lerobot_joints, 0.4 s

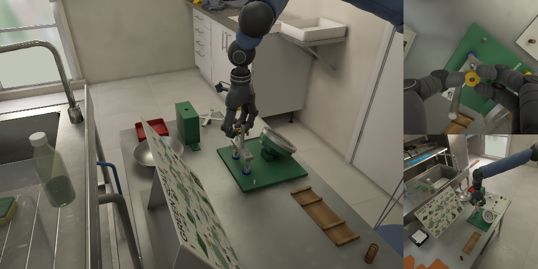R joints 122 39 -126 99 -72 21 -67, 798 -309 125, -1 0 -100, -85 -53 0, 14, tips 0 -20 158, 15 17 160, -15 17 160. Torso joints 568. Base. Camera 1150 414 650, -25 -79 -55, -95 32 -3
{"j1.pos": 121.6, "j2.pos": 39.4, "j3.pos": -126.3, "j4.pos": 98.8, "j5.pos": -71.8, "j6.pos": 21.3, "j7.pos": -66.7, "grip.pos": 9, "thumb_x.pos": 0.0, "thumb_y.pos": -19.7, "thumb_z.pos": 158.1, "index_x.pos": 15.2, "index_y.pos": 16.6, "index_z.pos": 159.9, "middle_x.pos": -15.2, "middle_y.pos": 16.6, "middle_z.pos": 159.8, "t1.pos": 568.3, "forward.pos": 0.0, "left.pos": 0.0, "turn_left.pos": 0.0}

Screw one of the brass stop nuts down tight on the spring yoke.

{"j1.pos": 120.1, "j2.pos": 39.0, "j3.pos": -126.7, "j4.pos": 98.0, "j5.pos": -71.4, "j6.pos": 20.3, "j7.pos": -67.1, "grip.pos": 0, "thumb_x.pos": 0.0, "thumb_y.pos": -18.2, "thumb_z.pos": 157.1, "index_x.pos": 15.2, "index_y.pos": 14.7, "index_z.pos": 159.0, "middle_x.pos": -15.2, "middle_y.pos": 14.3, "middle_z.pos": 158.9, "t1.pos": 568.3, "forward.pos": 0.0, "left.pos": 0.0, "turn_left.pos": 0.0}
